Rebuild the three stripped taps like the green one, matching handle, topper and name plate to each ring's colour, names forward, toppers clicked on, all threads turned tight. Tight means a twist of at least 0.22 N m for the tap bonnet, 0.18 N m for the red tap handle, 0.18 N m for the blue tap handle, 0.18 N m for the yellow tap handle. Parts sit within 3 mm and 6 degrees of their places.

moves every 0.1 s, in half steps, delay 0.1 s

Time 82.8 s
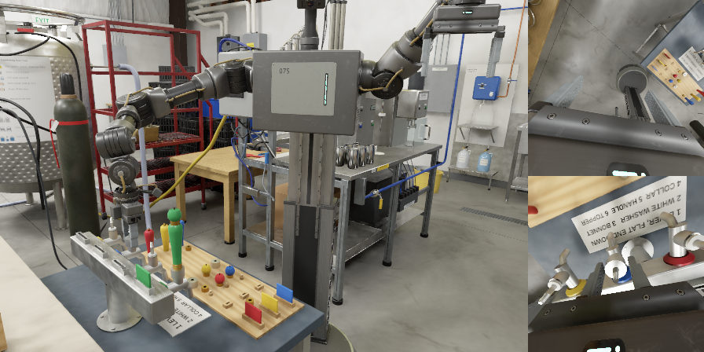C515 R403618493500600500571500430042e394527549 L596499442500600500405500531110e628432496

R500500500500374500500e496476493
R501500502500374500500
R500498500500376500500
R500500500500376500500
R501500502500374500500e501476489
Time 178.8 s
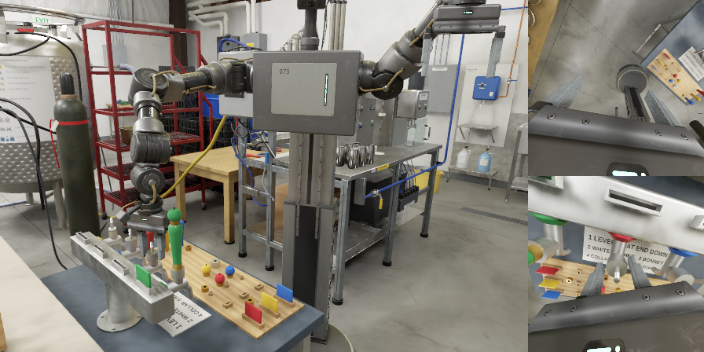C515 R425618472500600500402500519042e414511520 L596499442500600500405500531110e628432496

R500500500500374500500e500498500
R500500500500374500500e500500500
R500500500500382500460
R500500500500426500460
R502498499500470500460
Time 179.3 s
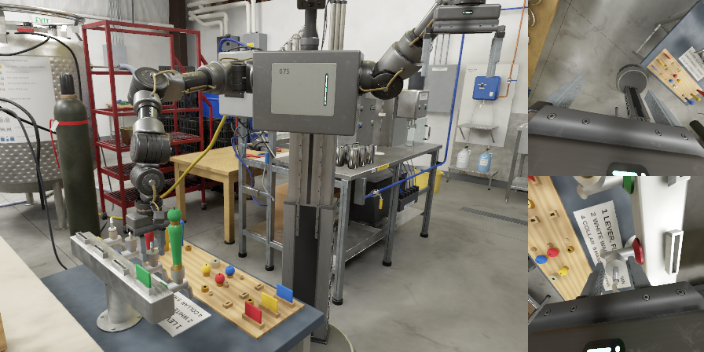C515 R425618472500600500438500421037e415510520 L596499442500600500405500531110e628432496

R501498502500494500463
hold
hold
R500498500500508500500
R500498500500550500500
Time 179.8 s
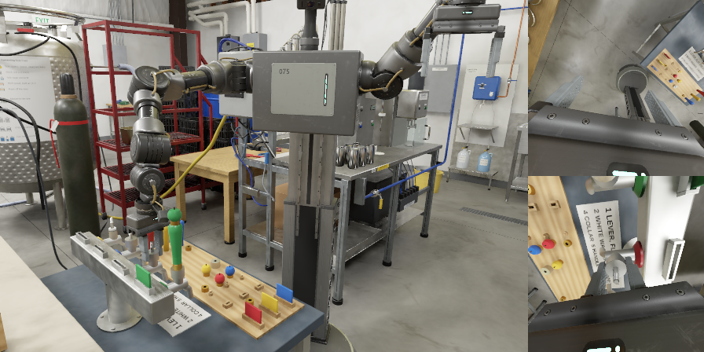C515 R425618472500600500439500421033e415509520 L596499442500600500405500531110e628432496

R500498500500596500500
R500498500499622498500
R500498500499626498500
R500498500500624500500
R500498500500626500500
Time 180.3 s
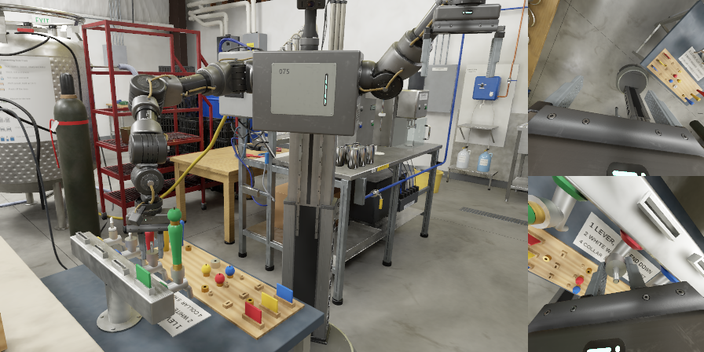C515 R425618473500600500400500506033e413516523 L596499442500600500405500531110e628432496

R500498500500626500500
R500498500500626500500
R500498500500626500500
R500498500500626500500
R500498500500626500500
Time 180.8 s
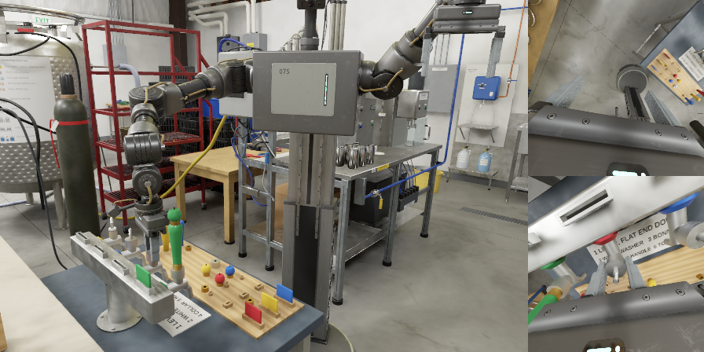C515 R425619472500600501462499593033e412524525 L596499442500600500405500531110e628432496

R500498500498626501500
R500498500498626501500
R500498500500626500500e501512504
R500498500500626500500e500504503
R500498500500624500500e500500500
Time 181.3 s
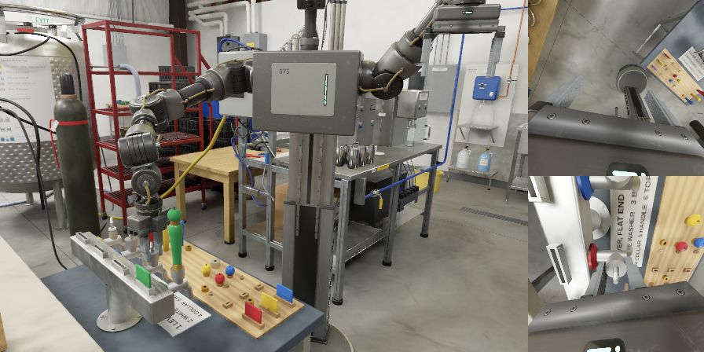C515 R425619472500600500558500581033e412528527 L596499442500600500405500531110e628432496

R500498500500626500500e498500504
R500498500500626500500e498498504
R500498500500626500500e498498501
R501498502500626500500e498500501
R501498502500626500500e498498501
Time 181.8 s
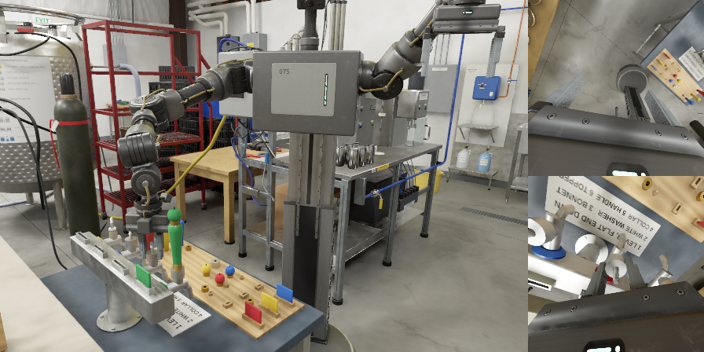C515 R425619472500600500599500483033e412528527 L596499442500600500405500531110e628432496

R501498502500618500500
R501498502500578500500
hold
R501498502500498500500
hold
